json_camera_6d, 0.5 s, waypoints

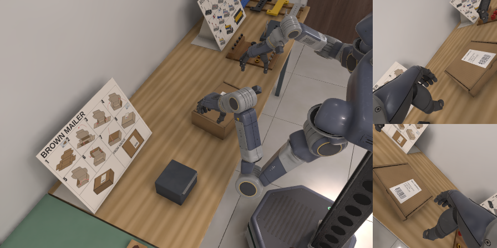R 295 -238 1399, 4 68 73, -96 -17 21, 80, tips 15 -1 125, 21 94 125, 4 94 125, -12 95 121, -27 96 107. L 101 -35 1202, -7 59 80, 58 68 -45, 50, tips 15 -15 124, 21 -79 125, 4 -79 125, -12 -80 121, -28 -82 110. Base. Camera 1063, -2 -67 -74
{"right": {"position": [0.295, -0.238, 1.399], "rotation": [-0.266, 0.716, -0.645, -0.963, -0.169, 0.210], "gripper": 0.080, "thumb": [0.015, -0.001, 0.125], "index": [0.021, 0.094, 0.125], "middle": [0.004, 0.094, 0.125], "ring": [-0.012, 0.095, 0.121], "little": [-0.027, 0.096, 0.107]}, "left": {"position": [0.101, -0.035, 1.202], "rotation": [0.812, -0.431, 0.393, 0.578, 0.682, -0.447], "gripper": 0.050, "thumb": [0.015, -0.015, 0.124], "index": [0.021, -0.079, 0.125], "middle": [0.004, -0.079, 0.125], "ring": [-0.012, -0.080, 0.121], "little": [-0.028, -0.082, 0.110]}, "base": [0.000, 0.000, 0.000]}

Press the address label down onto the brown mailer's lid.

{"right": {"position": [0.224, -0.170, 1.397], "rotation": [-0.091, 0.745, -0.660, -0.971, 0.080, 0.224], "gripper": 0.081, "thumb": [0.015, -0.001, 0.125], "index": [0.020, 0.094, 0.125], "middle": [0.004, 0.094, 0.126], "ring": [-0.012, 0.095, 0.121], "little": [-0.027, 0.096, 0.106]}, "left": {"position": [0.082, -0.056, 1.294], "rotation": [0.980, -0.139, 0.140, 0.195, 0.603, -0.773], "gripper": 0.050, "thumb": [0.015, -0.015, 0.124], "index": [0.021, -0.079, 0.125], "middle": [0.004, -0.079, 0.125], "ring": [-0.012, -0.079, 0.121], "little": [-0.027, -0.082, 0.109]}, "base": [0.000, 0.000, 0.000]}
